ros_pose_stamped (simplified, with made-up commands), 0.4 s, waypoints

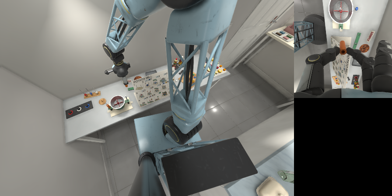R 489 254 370, 0 0 -100, 98 19 0, 15, tips 0 -20 175, 30 106 171, 0 18 178, -30 96 176. Base. Camera 1 189 983, 44 -10 -89, -22 -97 0
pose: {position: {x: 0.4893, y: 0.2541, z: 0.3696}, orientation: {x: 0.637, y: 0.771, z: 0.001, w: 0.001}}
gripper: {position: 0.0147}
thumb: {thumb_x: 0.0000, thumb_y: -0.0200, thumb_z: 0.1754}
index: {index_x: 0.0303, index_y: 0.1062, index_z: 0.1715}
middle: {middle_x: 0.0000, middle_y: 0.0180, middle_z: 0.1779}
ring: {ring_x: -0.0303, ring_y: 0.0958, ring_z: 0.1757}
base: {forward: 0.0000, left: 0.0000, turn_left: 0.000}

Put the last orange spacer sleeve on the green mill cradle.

pose: {position: {x: 0.4667, y: 0.2888, z: 0.2982}, orientation: {x: 0.637, y: 0.771, z: 0.002, w: -0.003}}
gripper: {position: 0.0003}
thumb: {thumb_x: 0.0000, thumb_y: -0.0109, thumb_z: 0.1721}
index: {index_x: 0.0303, index_y: 0.1082, index_z: 0.1705}
middle: {middle_x: 0.0000, middle_y: 0.0034, middle_z: 0.1727}
ring: {ring_x: -0.0303, ring_y: 0.0955, ring_z: 0.1759}
